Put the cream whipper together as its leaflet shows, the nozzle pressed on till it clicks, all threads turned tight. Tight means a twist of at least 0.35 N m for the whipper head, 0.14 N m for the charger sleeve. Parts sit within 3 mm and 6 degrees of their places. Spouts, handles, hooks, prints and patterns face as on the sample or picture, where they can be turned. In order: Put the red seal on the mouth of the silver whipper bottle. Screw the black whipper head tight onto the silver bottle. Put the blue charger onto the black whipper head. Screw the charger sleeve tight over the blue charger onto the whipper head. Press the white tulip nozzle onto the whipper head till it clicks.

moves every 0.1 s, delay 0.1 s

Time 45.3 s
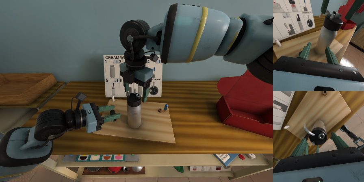C538 R500563321498600505580504440084e572510289 L476583318572540556561499421049e383600246 E500538

R538489513515476501500 L476502503484479515500
R545503514517474499500 L475502502483478515500
R546516514516477497500 L475502501482478514500
R544527512514481496500 L475502500481479512500e509474533
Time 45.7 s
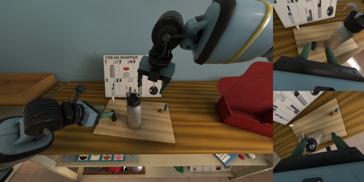C538 R517560327491596526596515476084e592510284 L465583319541568562584499445049e386594258 E500538

R541537510511485495500e540520487 L478502499482481509500e501468527
R538543509510489495500e534521488 L481501498484484507500e497467520
R536545509509490495500e529523489 L486501498488488505500e497475513
R533543510508490494500 L491501499492492503500e499485508
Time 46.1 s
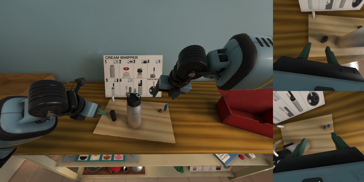C538 R535577331491591540599510500084e610519279 L456584318516585550595500470049e387582270 E500538

R526537510507491494500
R518530509506493495500
R510521507505495496500
R504513505504497497500 L500500500
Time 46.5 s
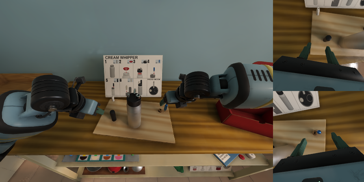C538 R545592335492587548599502513084e618528275 L455584318512588546597500475049e387578272 E500538

R501507503
hold
R500500500500500500500
hold
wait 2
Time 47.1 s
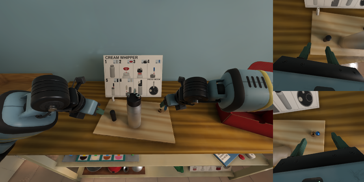C538 R546595336493586550599500515084e618530276 L455584318512588546597500474049e387578272 E500538

hold
R500500501
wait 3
R499504502500500500460
R498509504500500500460
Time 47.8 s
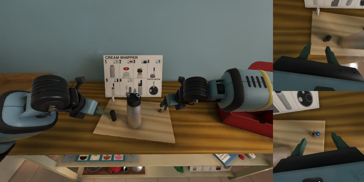C538 R546595337493586550599500515084e618530276 L455584318512588546597500474049e387578272 E500538

R498515507500500500462
R497519510e494508507
R497521511e492508508
R498519510e493509507
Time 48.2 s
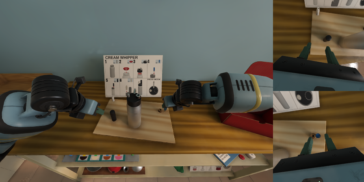C538 R544601339492586550599500515039e616533278 L455584318512588546597500475049e387578272 E500538

R499513507e496506504
R500509504
R500504502
hold
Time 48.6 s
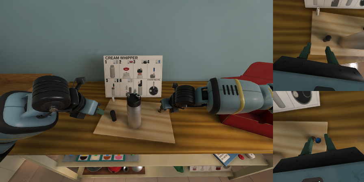C538 R544608343492586550599500515039e614537281 L455584318512588546597500475049e387578272 E500538

hold
hold
R500500500
R500500500500500500473
hold
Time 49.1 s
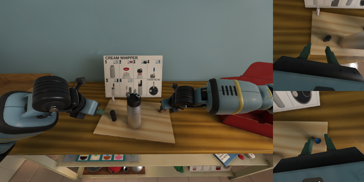C538 R544608343492586550599500515039e614537281 L455584318512588546597500474049e387578272 E500538

hold
hold
R500498500
R499493499
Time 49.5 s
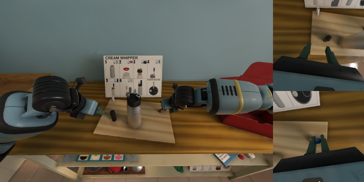C538 R544608343492586550599500515016e614537281 L455584318512588546597500474049e387578272 E500538

R496485497500499500500
R491478494500498500500
R486471489499496500500
R480464485499494500500e496478498 Le500500501
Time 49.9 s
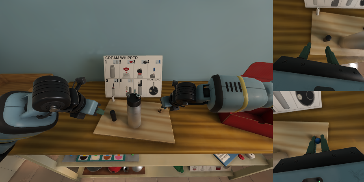C538 R542602342492586550599500517016e614534280 L455584318512588546597500474049e387578272 E500538

R475459481500493500500e492475499
R471458477500492500500e491476499
R469458476500491500500e490476499
R468458476500491500500e487476500
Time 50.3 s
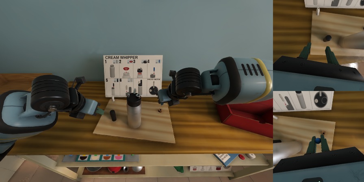C538 R532584333487586549596500527016e611523279 L455584318512588546597500474049e387577272 E500538

R469458476500492500500e485477500
R469458476499492500500e484476499
R469461478499491500500e484478499
R470464481500492500500e482480500
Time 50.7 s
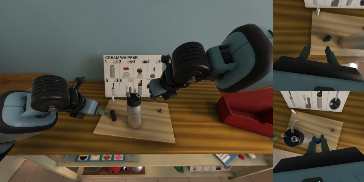C538 R518566323481586546592500539016e605513279 L455584318512588546597500474049e387578272 E500538

R474472485500493501500e483484500
R479481491500495500500e486489501
R486490497500497500500 L500500500
R491497501500497500500
